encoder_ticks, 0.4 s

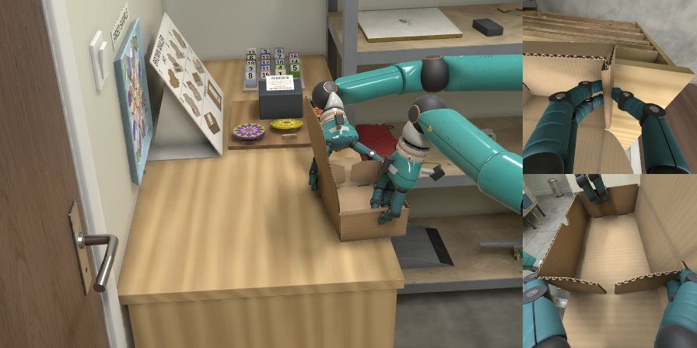R joints 99 56 -58 60 137 -77 13, 626 -98 35, -14 84 -52, 99 13 -6, 126, tips 0 -89 136, 12 88 138, -12 82 142. L joints 117 58 -68 102 81 -85 -16, 587 92 56, 30 -8 -95, -5 99 -10, 4, tips 0 9 145, 12 -13 145, -12 -12 146. Torso joints 313. Base. Camera 820 1253 801, 0 -88 -48, -100 2 -4
3172,2686,1390,2735,3612,1171,2192,126,0,-89,136,12,88,138,-12,82,142,3382,2711,1270,3203,2972,1078,1867,4,0,9,145,12,-13,145,-12,-12,146,313,0,0,2048

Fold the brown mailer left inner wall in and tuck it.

3173,2680,1387,2751,3606,1190,2205,126,0,-84,139,12,83,140,-12,81,142,3381,2700,1268,3198,2969,1085,1869,0,0,-7,138,12,-7,143,-12,-3,142,313,0,0,2048
